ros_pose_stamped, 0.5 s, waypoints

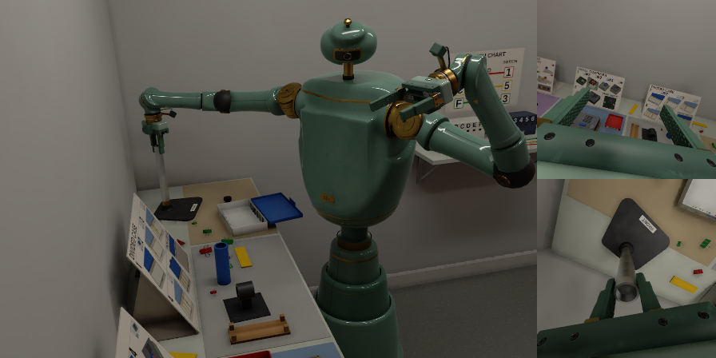R 339 -730 1069, -1 1 -100, -13 99 1, 31. L 394 388 1403, 88 -37 -29, -41 -91 -5, 110. Base. Camera 1278 972 1658, -62 -69 -36, -73 68 -5
right_pose: {position: {x: 0.3387, y: -0.7301, z: 1.0692}, orientation: {x: 0.065, y: -0.998, z: -0.005, w: 0.005}}
right_gripper: {position: 0.0313}
left_pose: {position: {x: 0.3936, y: 0.3877, z: 1.4035}, orientation: {x: 0.782, y: -0.182, z: 0.587, w: 0.102}}
left_gripper: {position: 0.1100}
base: {forward: 0.0000, left: 0.0000, turn_left: 0.000}

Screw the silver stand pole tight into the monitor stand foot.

right_pose: {position: {x: 0.3391, y: -0.7301, z: 1.0688}, orientation: {x: -0.474, y: -0.881, z: 0.001, w: 0.009}}
right_gripper: {position: 0.0003}
left_pose: {position: {x: 0.3941, y: 0.3876, z: 1.4034}, orientation: {x: 0.783, y: -0.182, z: 0.586, w: 0.102}}
